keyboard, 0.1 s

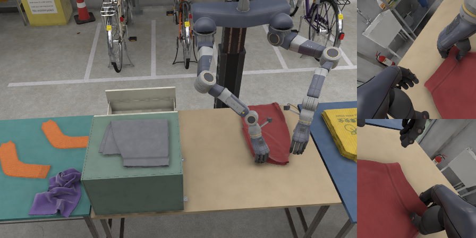R 408 1364 1056, -1 100 2, 43 2 -90, 3, tips 17 43 121, 21 60 125, 4 61 124, -13 58 122, -28 60 109. L 569 1281 1065, 2 100 5, 39 -5 92, 63, tips 15 -7 124, 21 -86 125, 4 -86 125, -12 -87 122, -27 -89 109. Base. Camera 2181, -2 71 70, 100 2 0

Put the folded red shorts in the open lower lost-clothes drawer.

R> k1 l1 x3 little 0 -1 0 L> a5 f7 s3 q1
